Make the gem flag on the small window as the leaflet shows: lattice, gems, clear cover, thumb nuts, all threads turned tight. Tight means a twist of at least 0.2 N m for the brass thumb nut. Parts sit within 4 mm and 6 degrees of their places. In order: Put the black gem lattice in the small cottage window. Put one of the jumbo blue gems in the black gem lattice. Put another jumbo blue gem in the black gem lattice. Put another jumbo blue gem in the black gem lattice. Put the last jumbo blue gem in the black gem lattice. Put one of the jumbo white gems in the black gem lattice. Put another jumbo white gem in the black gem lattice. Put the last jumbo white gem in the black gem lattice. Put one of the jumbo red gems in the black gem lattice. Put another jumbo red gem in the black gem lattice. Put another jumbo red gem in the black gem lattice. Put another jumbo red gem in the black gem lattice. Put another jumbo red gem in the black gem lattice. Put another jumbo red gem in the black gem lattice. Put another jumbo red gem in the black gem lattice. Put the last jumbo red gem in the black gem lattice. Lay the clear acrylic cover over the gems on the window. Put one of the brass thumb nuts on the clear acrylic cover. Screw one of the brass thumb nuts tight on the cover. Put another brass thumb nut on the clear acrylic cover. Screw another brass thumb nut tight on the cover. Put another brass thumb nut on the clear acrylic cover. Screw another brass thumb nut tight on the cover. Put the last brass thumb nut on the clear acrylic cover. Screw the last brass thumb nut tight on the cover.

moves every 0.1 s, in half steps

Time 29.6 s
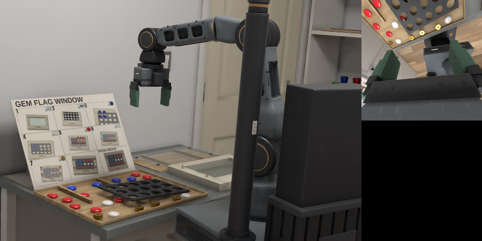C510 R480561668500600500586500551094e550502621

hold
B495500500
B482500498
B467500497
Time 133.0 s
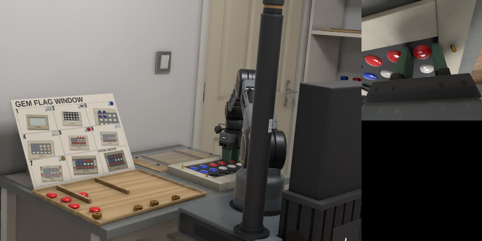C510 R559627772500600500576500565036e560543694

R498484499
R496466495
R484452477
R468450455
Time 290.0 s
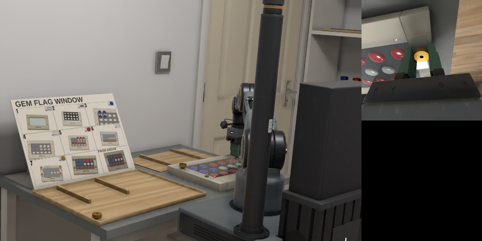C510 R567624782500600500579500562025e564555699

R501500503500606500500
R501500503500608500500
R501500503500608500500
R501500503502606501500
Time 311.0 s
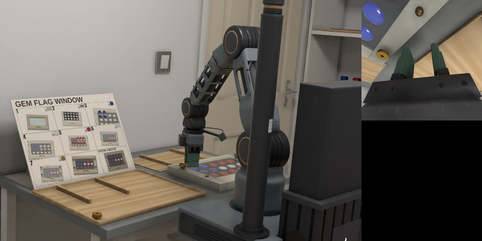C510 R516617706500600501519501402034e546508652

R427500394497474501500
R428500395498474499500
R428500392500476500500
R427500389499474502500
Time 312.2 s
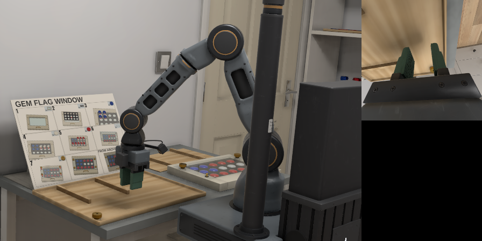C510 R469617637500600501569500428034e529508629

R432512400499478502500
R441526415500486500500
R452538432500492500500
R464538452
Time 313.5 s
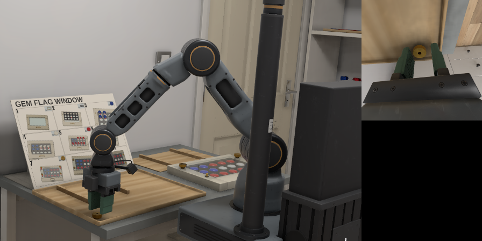C510 R451628614500600500577500437034e512519620

R488524499
R496516499499500502500
hold
hold
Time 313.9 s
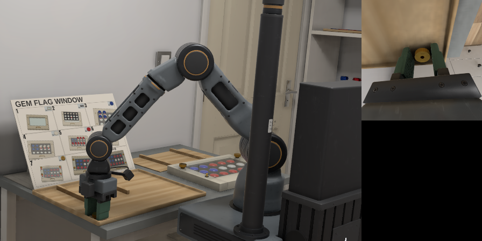C510 R449631614500600500577500437034e509522620

R500498500500500500487
hold
hold
hold
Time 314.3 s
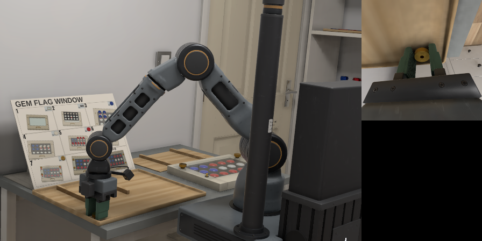C510 R449631614500600500577500437025e509522620

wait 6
R502500501
hold
hold
hold
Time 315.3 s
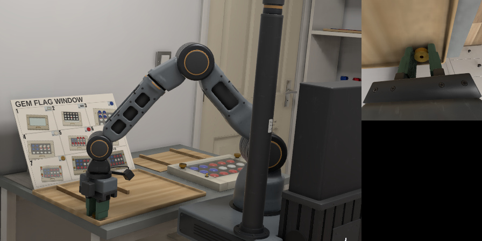C510 R450631614500600500577500437025e509521620

R500484500
R502464501
R506440506500498500500
R512428515500494500500
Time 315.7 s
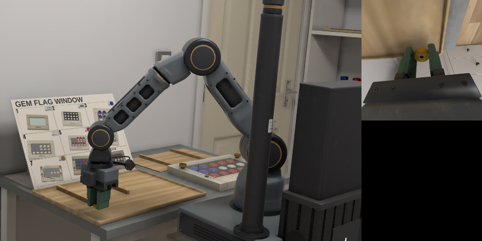C510 R450622615500600500578500437025e513518620

R532438538500484500500
R555460565500472500500
R572482586500464500500
R580494596501460498500
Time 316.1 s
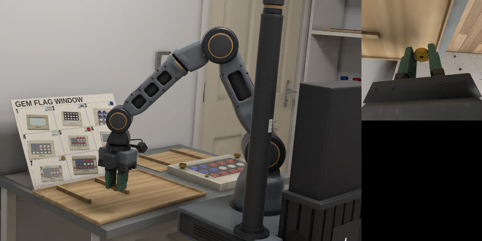C510 R463615630499600499590500456025e526510626

R584500601501458498500
R584500601501458498500
R587500601501456498500
R585500600500456500500
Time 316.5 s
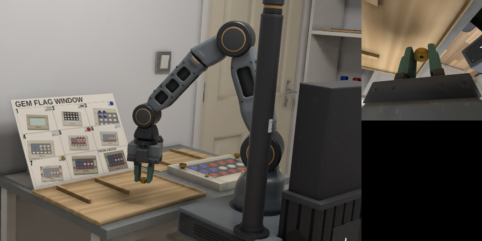C510 R481614651500600499599500486025e538506632

R582500600502458501500
R584500601503458499500
R584502601501458498500
R586502602501456498500
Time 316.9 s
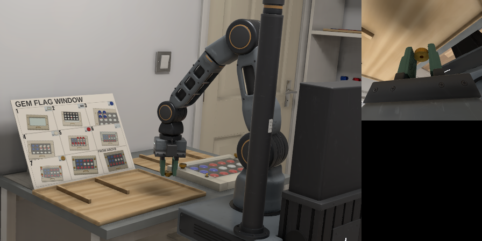C510 R500615672499600499599501517025e546504636

R583500603503456499500
R586500602503456499500
R584500601501458498500
R584502601501458498500
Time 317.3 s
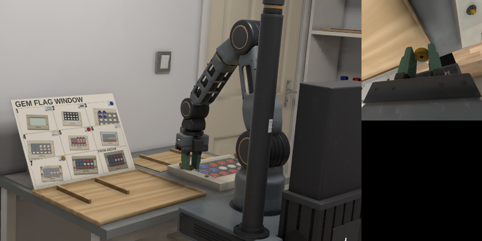C510 R518615694499600499588501547025e550504642

R577504594501462498500
R565506579501468498500
R548512558503480499500
R529514539503490499500
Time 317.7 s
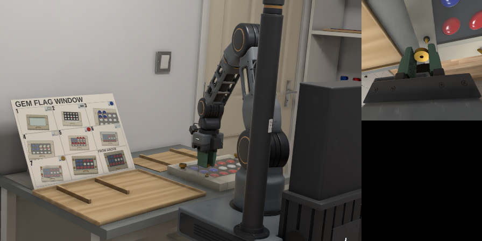C510 R531616708499600500577501563025e552507651

R514510519
R504504508500498500500
hold
R500500500
hold
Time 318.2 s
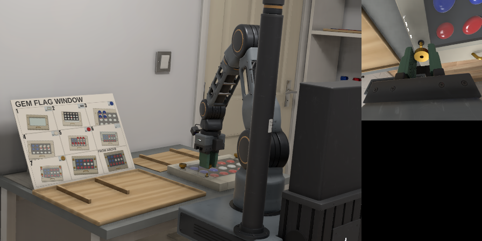C510 R532617710500600500576500565025e552507653

R498504499
R498508499
R498512499501500498500
R498512499
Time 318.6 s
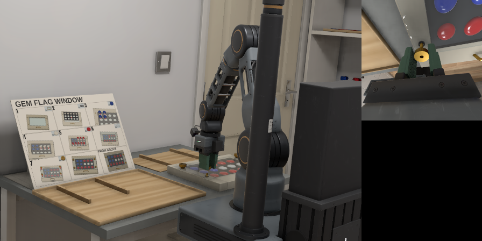C510 R532619710500600500576500565025e551508654

R500510500
R500510500
R500510500
R500510500
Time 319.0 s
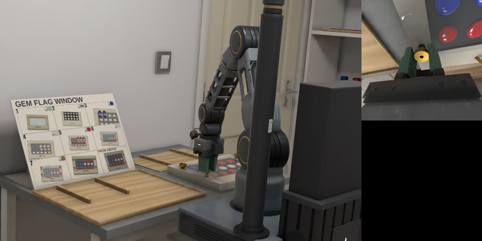C510 R532621710500600500576500565025e550509656

R500508500
R500510500
R500510500
R500508500
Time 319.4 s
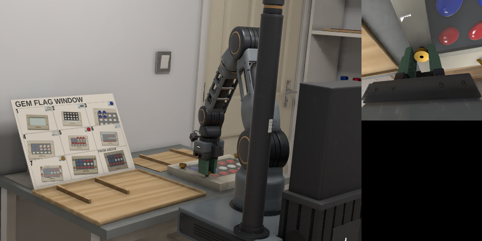C510 R532623709500600500576500565025e550509657

R500508500
R500500500
hold
hold
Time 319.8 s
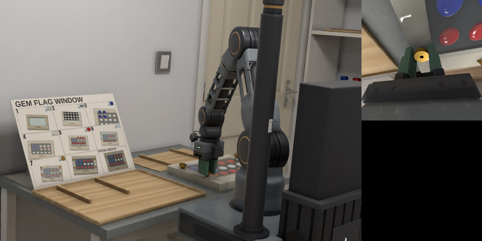C510 R532623709500600501576500565025e550509657

hold
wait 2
R500500500500526500500
R500500500500556500500
R500500500500582500500
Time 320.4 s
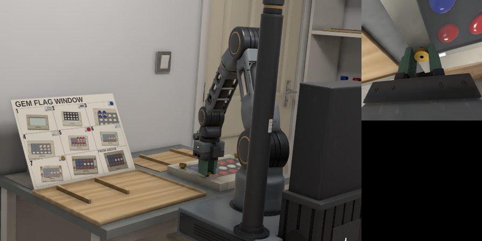C510 R532623709500600500587500548025e550509657

R500500500500598500500
R500500500500604500500
R500500500500604500500
R500500500500606500500
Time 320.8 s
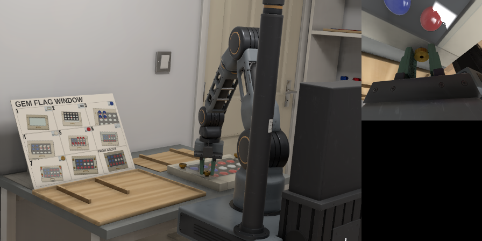C510 R532623709500600500597500476025e550509657

R500500500500608500500
R500500500500606500500
R500500500500606500500
R500500500500608500500
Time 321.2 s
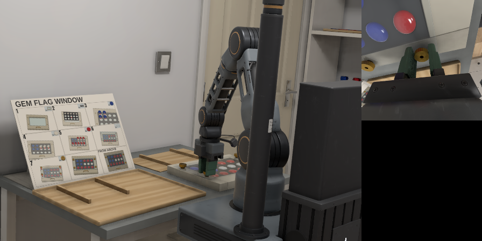C510 R532623709500600500551500414025e550509657

R500500500500608500500
R500500500500606500500
R500500500501606498500
R500500500501606498500
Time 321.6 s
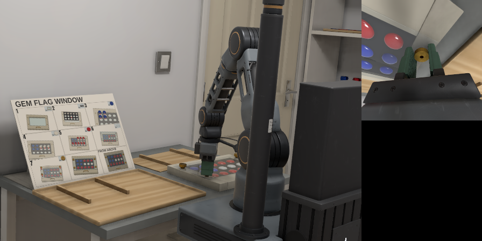C510 R532623709500600500474500403025e550509657

R500502500500604500510
R500502500500590500507
R500502500500570500500
R500500500500538500500
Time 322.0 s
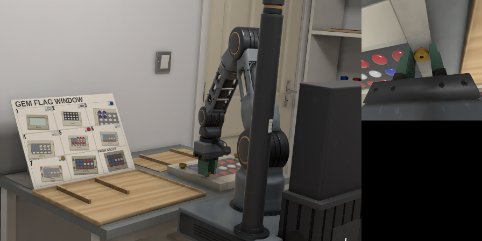C510 R532624709500600500421500439034e550509657

R500500500500514500500
hold
hold
hold
hold
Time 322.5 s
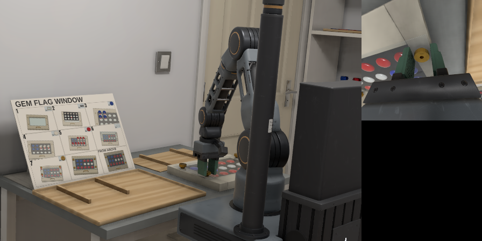C510 R532624709500600500417500444032e550509658

R500500500500472500500
R500500500500442500500
R500500500500418500500
R500500500500400500500
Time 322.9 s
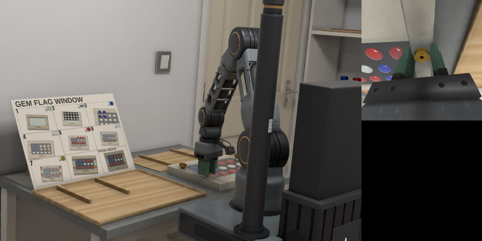C510 R532624709500600500443500418032e550509658

R500500500500392500500
R500500500500390500500
R500498500500390500500
R500498500500390500500
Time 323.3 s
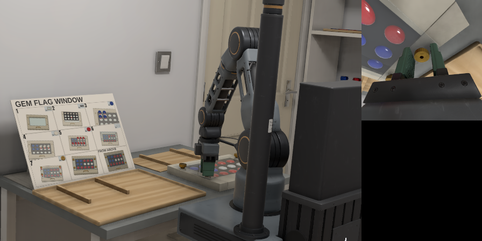C510 R532624710500600500520500402032e550509657

R500500500499390502500
R500502500497390501500
R500500500500390500500
R500500500500390500500
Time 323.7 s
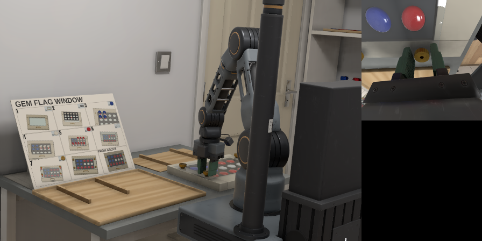C510 R532624710500600500585500447032e550509657

R500500500500390500500
R499500502500390500500
R500500500500390500500
R500500500500390500500
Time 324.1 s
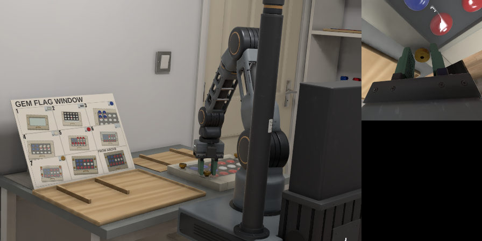C510 R532624710500600500597500526032e550509657

R500500500500390500500
R500500500500390500500
R500500500500390500500
R500500500498390499500
